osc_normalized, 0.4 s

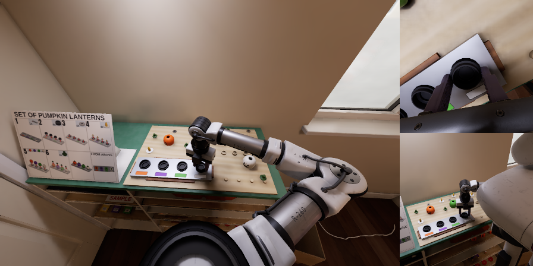R 595 -45 926, 0 -1 -100, -49 -87 1, 48. Base. Camera 253 -8 1449, 73 -7 -68, -9 -100 0

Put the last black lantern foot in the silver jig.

[0.000, -0.001, -0.028, 0.000, 0.000, 0.000, 0.31, 0.000, 0.000, 0.000]
